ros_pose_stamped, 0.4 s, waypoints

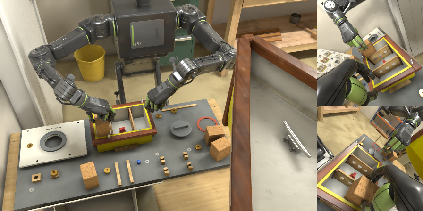R 485 -275 173, 0 0 -100, -2 100 0, 48, tips 15 15 124, 24 78 125, 6 78 126, -10 43 56, -22 42 50. L 487 -47 191, -2 -4 -100, -6 100 -4, 24, tips 15 -28 124, 24 -66 125, 6 -66 125, -10 -40 66, -21 -39 59. Base. Camera 1369 -256 1095, -69 17 -70, 23 97 1
right_pose: {position: {x: 0.4846, y: -0.2748, z: 0.1734}, orientation: {x: 0.011, y: -1.000, z: -0.001, w: 0.000}}
right_gripper: {position: 0.0478}
right_thumb: {thumb_x: 0.0151, thumb_y: 0.0150, thumb_z: 0.1243}
right_index: {index_x: 0.0239, index_y: 0.0778, index_z: 0.1253}
right_middle: {middle_x: 0.0059, middle_y: 0.0777, middle_z: 0.1257}
right_ring: {ring_x: -0.0104, ring_y: 0.0433, ring_z: 0.0558}
right_little: {little_x: -0.0221, little_y: 0.0419, little_z: 0.0504}
left_pose: {position: {x: 0.4871, y: -0.0475, z: 0.1910}, orientation: {x: 0.031, y: -0.999, z: 0.020, w: 0.009}}
left_gripper: {position: 0.0238}
left_thumb: {thumb_x: 0.0150, thumb_y: -0.0276, thumb_z: 0.1241}
left_index: {index_x: 0.0240, index_y: -0.0663, index_z: 0.1253}
left_middle: {middle_x: 0.0060, middle_y: -0.0664, middle_z: 0.1250}
left_ring: {ring_x: -0.0103, ring_y: -0.0402, ring_z: 0.0658}
left_little: {little_x: -0.0214, little_y: -0.0394, little_z: 0.0592}
base: {forward: 0.0000, left: 0.0000, turn_left: 0.000}

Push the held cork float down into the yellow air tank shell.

right_pose: {position: {x: 0.4846, y: -0.2746, z: 0.1673}, orientation: {x: 0.011, y: -1.000, z: -0.001, w: 0.000}}
right_gripper: {position: 0.0333}
right_thumb: {thumb_x: 0.0165, thumb_y: 0.0350, thumb_z: 0.1212}
right_index: {index_x: 0.0234, index_y: 0.0686, index_z: 0.1245}
right_middle: {middle_x: 0.0055, middle_y: 0.0683, middle_z: 0.1234}
right_ring: {ring_x: -0.0107, ring_y: 0.0427, ring_z: 0.0556}
right_little: {little_x: -0.0213, little_y: 0.0411, little_z: 0.0509}
left_pose: {position: {x: 0.4873, y: -0.0475, z: 0.1910}, orientation: {x: 0.031, y: -0.999, z: 0.020, w: 0.010}}
left_thumb: {thumb_x: 0.0149, thumb_y: -0.0277, thumb_z: 0.1241}
left_index: {index_x: 0.0241, index_y: -0.0671, index_z: 0.1249}
left_middle: {middle_x: 0.0059, middle_y: -0.0664, middle_z: 0.1250}
left_ring: {ring_x: -0.0103, ring_y: -0.0401, ring_z: 0.0658}
left_little: {little_x: -0.0211, little_y: -0.0395, little_z: 0.0589}
